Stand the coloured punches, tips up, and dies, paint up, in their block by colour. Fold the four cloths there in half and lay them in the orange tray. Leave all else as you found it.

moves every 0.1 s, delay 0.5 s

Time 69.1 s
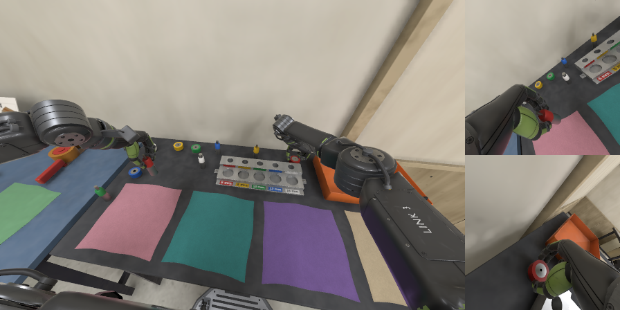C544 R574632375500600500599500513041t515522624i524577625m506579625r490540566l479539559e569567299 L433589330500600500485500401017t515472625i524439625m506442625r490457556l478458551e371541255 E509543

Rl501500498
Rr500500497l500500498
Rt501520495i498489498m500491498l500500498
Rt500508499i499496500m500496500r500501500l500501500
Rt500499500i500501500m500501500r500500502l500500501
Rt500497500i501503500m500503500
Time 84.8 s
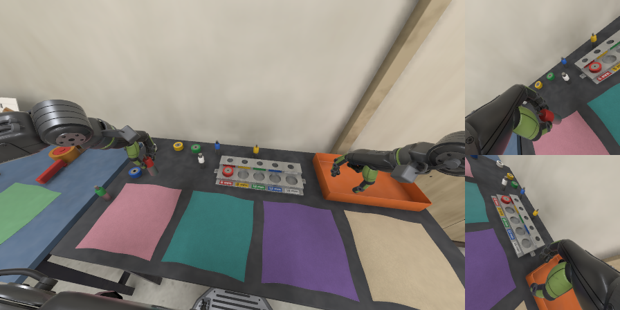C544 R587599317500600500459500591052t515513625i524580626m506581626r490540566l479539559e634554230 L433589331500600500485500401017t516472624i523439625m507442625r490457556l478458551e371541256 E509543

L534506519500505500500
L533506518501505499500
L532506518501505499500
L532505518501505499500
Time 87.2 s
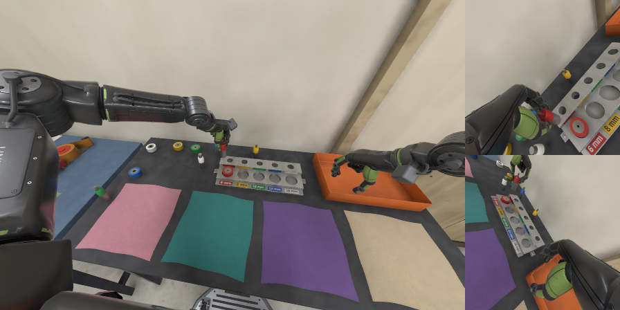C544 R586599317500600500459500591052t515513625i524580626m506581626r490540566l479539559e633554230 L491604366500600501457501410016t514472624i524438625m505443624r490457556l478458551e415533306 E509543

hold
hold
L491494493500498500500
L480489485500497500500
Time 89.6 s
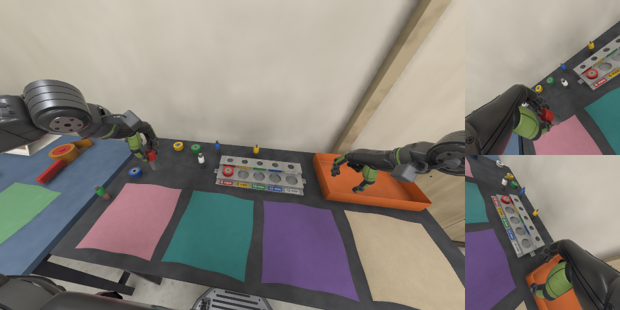C544 R586599318500600500459500591052t515513625i524580626m506581626r490540566l479539559e634554230 L439581330500600500485500401016t515471624i525438626m505443624r490457556l478458551e372543261 E509543

hold
hold
hold
L499498499500499500500
L496499499
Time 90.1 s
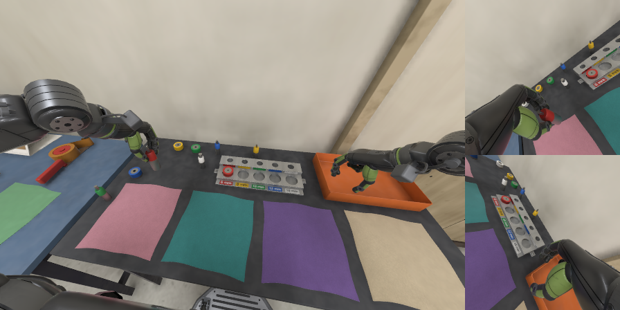C544 R587599318500600500459500591052t515513625i524580626m506581626r490540566l479539559e634554230 L439581330500600500485500401016t515471624i525438626m506443624r490457556l478458551e372543261 E509543

L492499499500498500500
L487500499500496500500t503480494
L483501500500495500500
L480503499500494500500
L479505498500494500500i497513495m499508496
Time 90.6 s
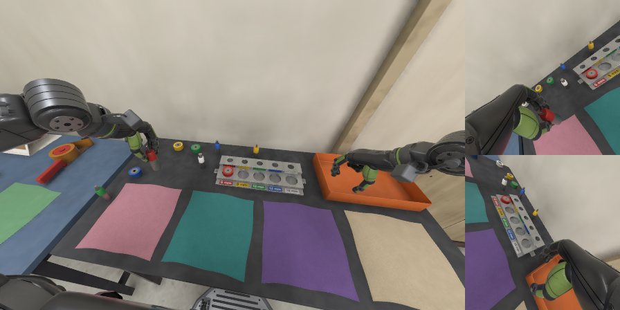C544 R587599318500600500459500591052t515513625i524580626m506581626r490540566l479539559e634554230 L439581330500600500486500401016t515471624i525438626m506443624r490457556l478458551e372543261 E509543

L479508498500494500500
L481510498501494500500
L485512499501495500500
L491513499500496500500
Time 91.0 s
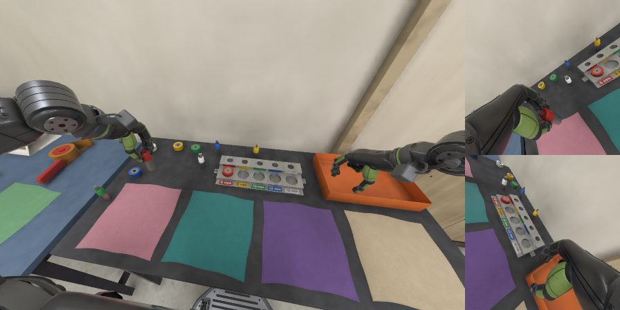C544 R587599318500600500459500591052t515513625i524580626m506581626r490540566l479539559e634554230 L433582330500600500491500400016t516472625i525438626m506443624r490457556l478458551e370549258 E509543

Re501500500 L497514500e503532505
L503513501e505540510
L510512504e510546519
L519514507501503501500e514546526
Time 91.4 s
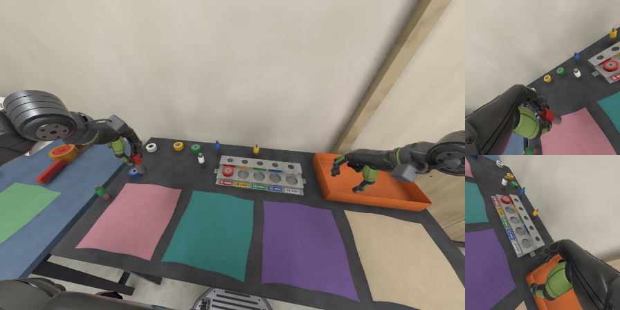C544 R587598318500600500459500591052t515513625i524580626m506581626r490540566l479539559e634554230 L424586330500600500500500400015t516472625i525438625m506444624r490457556l478458551e369558253 E509543

L526514508500506501500e517543529
L527508507500506500500e518531527
L527504506500506500500e518523526
L527501506500507500500e518518526
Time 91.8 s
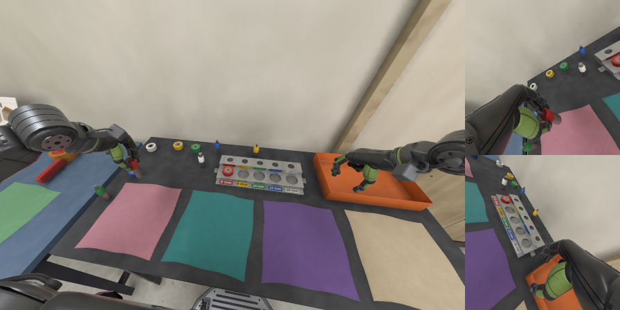C544 R587598318500600500459500591052t515513625i524580626m506581626r490540566l479539559e634553230 L421592330500600500505500400015t516472625i525438625m506444624r490457556l478458551e370569255 E509543

L526498505501507500500
L524497504501506499500
L520496503500505499500i496513495m500506497
L514496502500504500500
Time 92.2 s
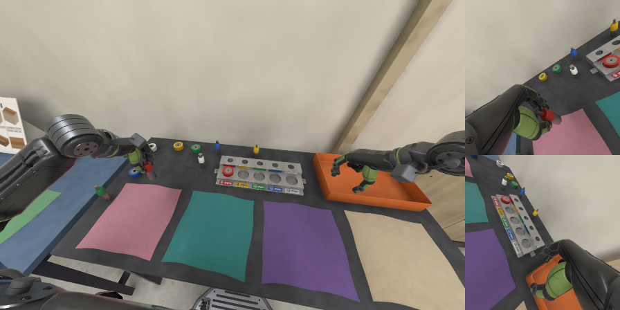C544 R586599318500600500459500591052t515513625i524580626m506581626r490540566l479539559e634553230 L432598333500600500497500400015t516472625i525438625m506444624r490457556l478458551e378585267 E509543

L509497501500503500500
hold
L501498499
hold
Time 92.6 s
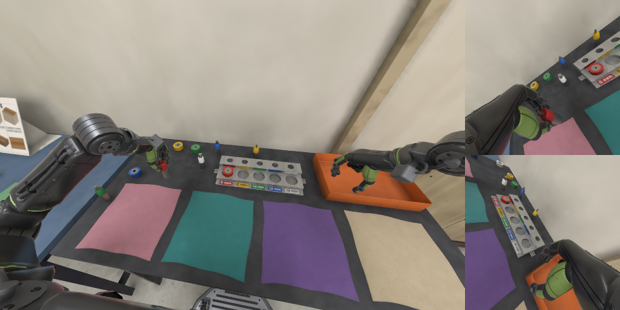C544 R586599317500600500459500591052t515513625i524580626m506581626r490540566l479539559e634553230 L442598335500600500488500401015t516472625i525438625m506444624r490457556l478458551e384589276 E509543

Lt500480494
hold
L505499501
L512499505500502500500
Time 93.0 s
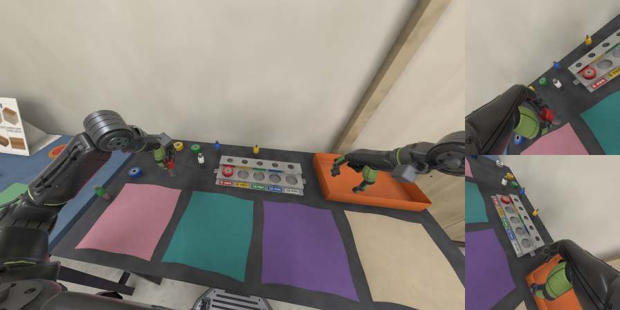C544 R586599317500600500459500591052t515513625i524580626m506581626r490540566l479539559e634553230 L445597336500600500485500401016t516471625i523438625m506444624r490457556l478458551e386590278 E509543

L521500510500504500500
L528501514500505500500
L532501516501505500500
L533501516501505500500
L533502515500505499500
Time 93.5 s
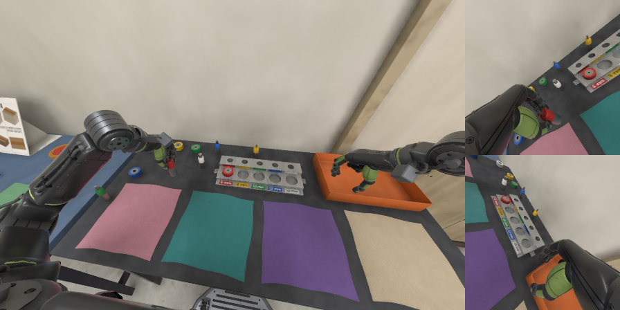C544 R586599318500600500459500591052t515513625i524580626m506581626r490540566l479539559e634553230 L447598337500600500485500401016t516472625i523438625m506444624r490457556l478458551e388591281 E509543

L532502515500505499500
L532501516501506500500i498514495m500505498
L532501516501506500500
L532502516501505500500
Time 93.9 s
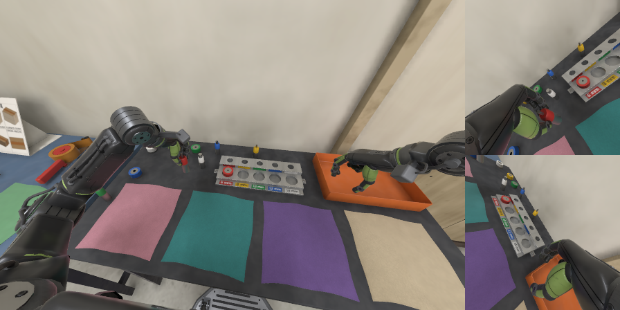C544 R586599317500600500459500591052t515513625i524580626m506581626r490540566l479539559e634553230 L458599343500600500478500403016t516472625i523438625m506444624r490457556l478458551e399593291 E509543

L532502516501505499500
L531502517500505499500
L529503519500505500500
L525504522501505500500
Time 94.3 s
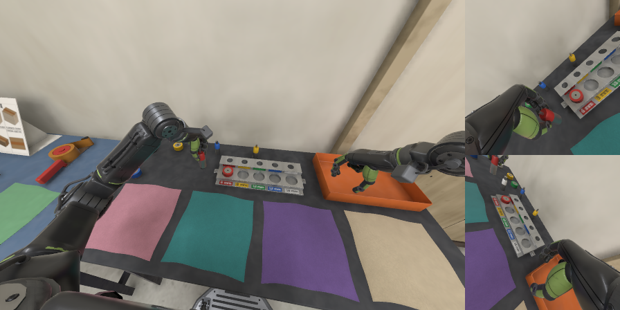C544 R586599317500600500459500591052t515513625i524580626m506581626r490540566l479539559e633553230 L473601351499600500470499405016t516471625i523438625m506444624r490457556l478458551e411594299 E509543

L521506525501504499500
L517511524500503499500
L512515520501502499500
L507518512
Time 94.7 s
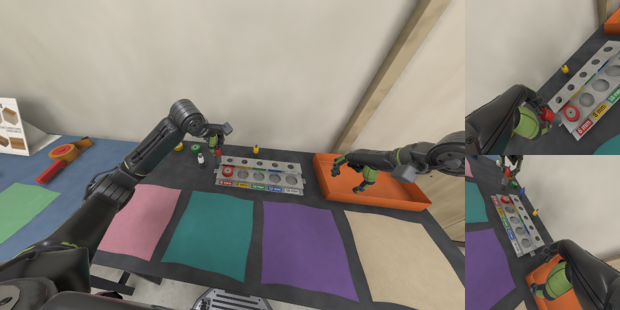C544 R586599317500600500459500591052t515513625i524580626m506581626r490540566l479539559e633553229 L486602359500600499463499407016t515471625i524438625m506444624r490457556l478458551e423593305 E509543

L502517504
L498511500500500500500
Lt500480494
hold
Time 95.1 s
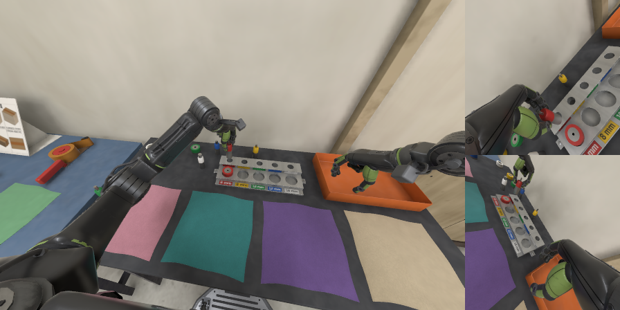C544 R586599317500600500459500591052t515513625i524580626m506581626r490540566l479539559e633553229 L495607369500600499457499410016t515471625i524438625m506444624r490457556l478458551e431592307 E509543

hold
hold
hold
hold
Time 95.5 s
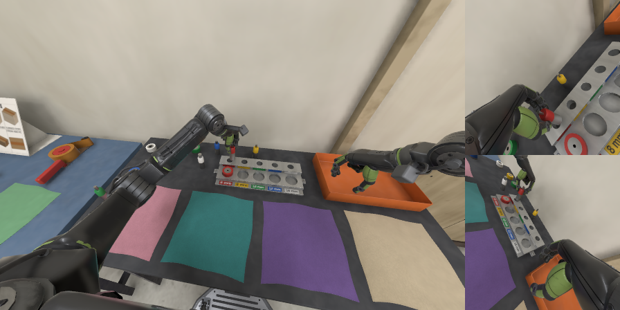C544 R586599317500600500459500591052t515513625i524580626m506581626r490540566l479539559e633553229 L496613372500600500457500410016t515471625i524438625m506444624r490457556l478458551e431595306 E509543

L498498499
hold
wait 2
L497499500
L494501501
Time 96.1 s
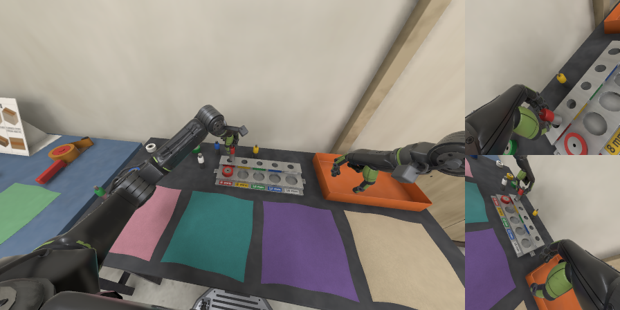C544 R586599317500600500459500591052t515513625i524580626m506581626r490540566l479539559e633553229 L496613372500600500457500410016t514471624i524438625m506444624r490457556l478458551e431595306 E509543

L493502502
L493501502501500500500
hold
hold
Lt502480494
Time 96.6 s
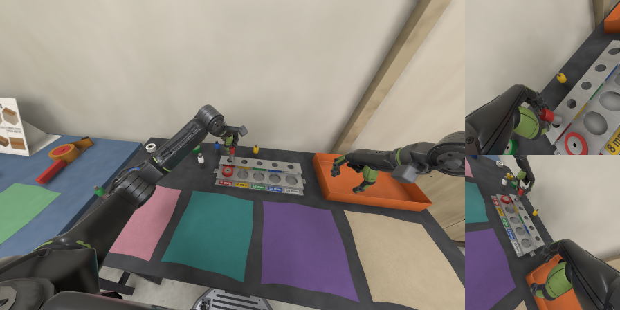C544 R586599317500600500459500591052t515513625i524580626m506581626r490540566l479539559e633553229 L496614372500600500457500410016t514471624i524438625m506444624r490457556l478458551e430595306 E509543

hold
hold
L499499499
L499500498
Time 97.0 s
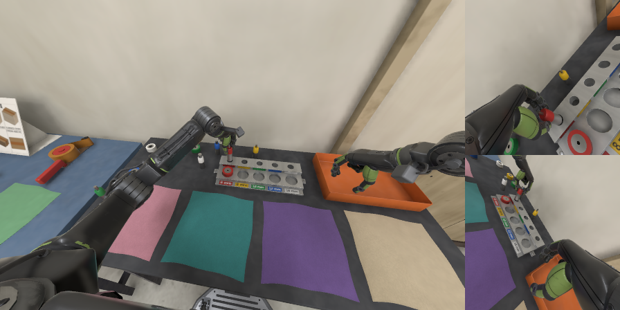C544 R586599317500600500459500591052t515513625i524580626m506581626r490540566l479539559e633553229 L494615373500600501457500410016t514471624i524438625m506444624r490457556l478458551e430595305 E509543

L499502498
L499503499
L499505499
L499505499
Lt503480494i498515494m500505498
L499499499
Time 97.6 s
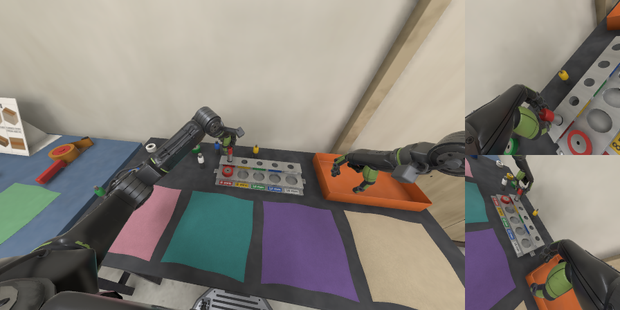C544 R586599317500600500459500591052t515513625i524580626m506581626r490540566l479539559e633553229 L494616373500600501457500410016t514471624i524438625m506444624r490457556l478458551e429596305 E509543

hold
hold
L499501499
L499504499
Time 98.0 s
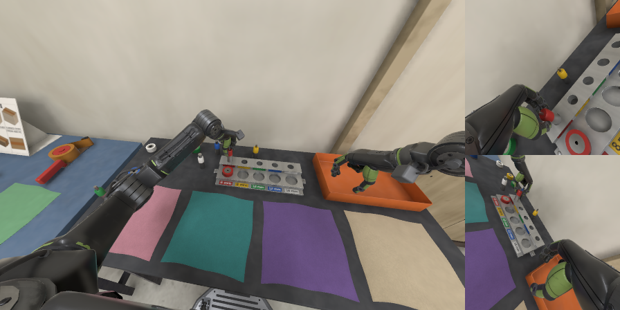C544 R586599317500600500459500591052t515513625i524580626m506581626r490540566l479539559e633553229 L494618373499600500457500410016t515471624i524438625m506444624r490457556l478458551e429597305 E509543

L499506499
L499506499
L499506499
L499505499
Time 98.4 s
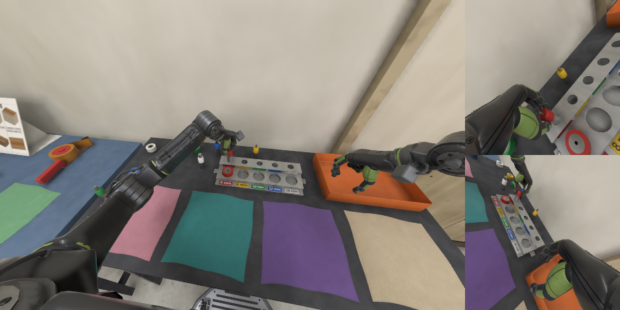C544 R586599317500600500459500591052t515513625i524580626m506581626r490540566l479539559e633553229 L494618373499600501457500410015t515471624i525438625m506444624r490457556l478458551e429597304 E509543

L499502499
hold
hold
L499499499t503485496i497511496m500504499
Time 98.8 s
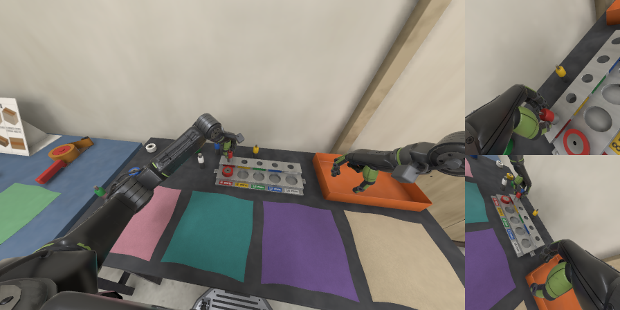C544 R586599317500600500459500591052t515513625i524580626m506581626r490540566l479539559e633553229 L494621373499600500457500410015t515471624i525438625m506444624r490457556l478458551e429598304 E509543

Lt501495499i499504499m500501500
Lt500501500i500499500m500499500
Lt499503500i501497500m500496500
Lt500505500i500495500m500494500
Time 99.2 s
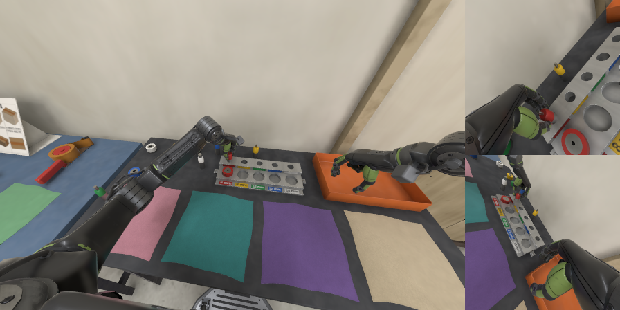C544 R586599317500600500459500591052t515513625i524580626m506581626r490540566l479539559e633553229 L494623373499600501457500410015t515471624i525438625m506444624r490457556l478458551e429599303 E509543

Lt500512499i500486499m500482500r500500503l500502504
Li499489500m500485500r500501503l500501503
Lt500504499i499493500m500489500r500502507l501502506
Lt500499500r500501503l500500503
